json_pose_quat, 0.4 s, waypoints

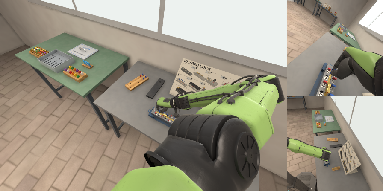R 318 -432 105, 9 2 -100, 98 15 9, 0, tips 15 40 124, 16 54 125, 7 44 65, -10 42 58. Base. Head -46 52. Camera 103 -54 796, 43 -45 -78, -72 -70 0
{"arm": {"position": [0.318, -0.432, 0.105], "rotation": [0.029, 0.652, 0.757, 0.035], "gripper": 0.000, "thumb": [0.015, 0.040, 0.124], "index": [0.016, 0.054, 0.125], "middle": [0.007, 0.044, 0.065], "ring": [-0.010, 0.042, 0.058]}, "base": [0.000, 0.000, 0.000], "head": [-0.799, 0.900]}

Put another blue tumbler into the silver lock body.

{"arm": {"position": [0.318, -0.431, 0.077], "rotation": [0.028, 0.652, 0.757, 0.035], "thumb": [0.016, 0.045, 0.122], "index": [0.017, 0.048, 0.123], "ring": [-0.010, 0.041, 0.058]}}
